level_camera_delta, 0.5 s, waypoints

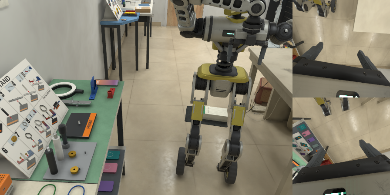R 404 378 925, 0 100 0, 98 0 -21, 110. L 769 410 929, 0 100 0, 98 0 -21, 110. Base. Camera 1472, 1 52 86, 100 -1 0

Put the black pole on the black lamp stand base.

R499500500500500500500 L499500498 B581489337
